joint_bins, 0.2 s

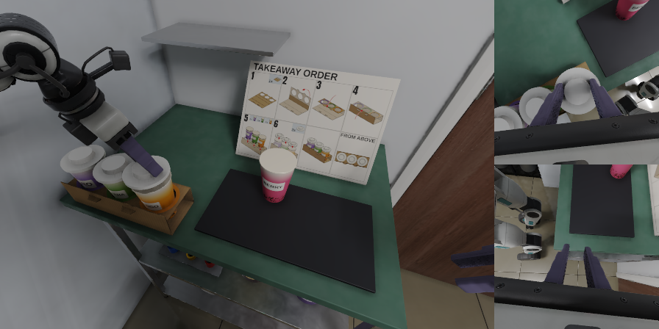R joints 10 70 3 121 -79 90 -45, 367 -284 143, 10 49 -87, 98 -20 0, 30. L joints 85 75 -72 119 -90 86 18, 442 312 180, 28 -13 -95, -44 -90 0, 54. Torso joints 336. Base. Head 14 44. Camera 150 19 510, 70 17 -69, 23 -97 0

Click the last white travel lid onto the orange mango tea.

128 128 128 128 128 128 128 59 122 128 125 127 122 121 127 97 128 128 128 128 128 128
